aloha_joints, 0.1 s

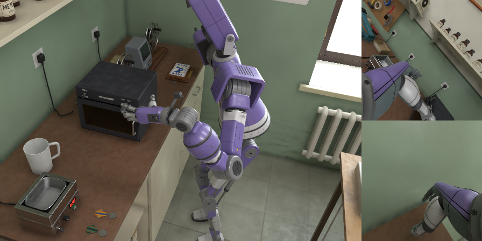R joints -8 18 83 104 -4 -65 100, -6 -765 133, 38 -68 -63, -87 -50 1, 49, tips 15 3 124, 15 89 126, 6 44 74, -10 40 66. L joints 31 47 29 125 88 -70 77, 436 256 422, 27 -95 -17, -95 -29 11, 96, tips 15 12 123, 21 -106 124, 4 -106 125, -13 -107 122. Torso joints 495. Base. Camera 470 1321 1205, -14 -76 -63, -99 15 4
[0.545, 0.828, 0.506, 2.177, 1.537, -1.226, 1.348, 1.00, 0.015, 0.012, 0.123, 0.021, -0.106, 0.124, 0.004, -0.106, 0.125, -0.013, -0.107, 0.122, -0.145, 0.312, 1.444, 1.816, -0.068, -1.135, 1.749, 0.51, 0.015, 0.003, 0.124, 0.015, 0.089, 0.126, 0.006, 0.044, 0.074, -0.010, 0.040, 0.066, 0.495, 0.000, 0.000, 0.000]

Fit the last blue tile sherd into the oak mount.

[0.546, 0.828, 0.505, 2.177, 1.536, -1.226, 1.349, 1.00, 0.015, 0.012, 0.123, 0.021, -0.106, 0.124, 0.004, -0.106, 0.125, -0.013, -0.107, 0.122, -0.182, 0.325, 1.511, 1.756, -0.011, -1.048, 1.741, 0.51, 0.015, 0.003, 0.124, 0.015, 0.090, 0.126, 0.006, 0.044, 0.075, -0.010, 0.040, 0.067, 0.495, 0.000, 0.000, 0.000]
